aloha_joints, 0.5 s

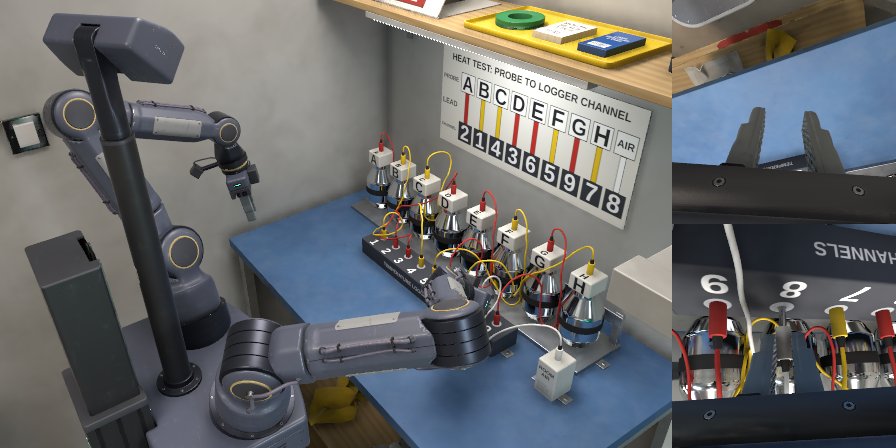R joints 36 62 49 99 -131 32 73, 644 -151 92, 73 22 -65, -29 96 0, 12. L joints 13 -18 7 127 -14 60 -28, 287 271 262, 16 -8 -98, 44 90 0, 32. Torso joints 512. Base. Camera -215 -931 1030, 44 72 -54, 83 -55 -5
[0.234, -0.313, 0.127, 2.223, -0.243, 1.049, -0.487, 0.29, 0.625, 1.091, 0.863, 1.726, -2.292, 0.564, 1.266, 0.11, 0.512, 0.000, 0.000, 0.000]

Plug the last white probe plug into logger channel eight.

[0.234, -0.310, 0.128, 2.221, -0.244, 1.049, -0.486, 0.29, 0.636, 1.129, 0.861, 1.720, -2.340, 0.572, 1.281, 0.00, 0.512, 0.000, 0.000, 0.000]
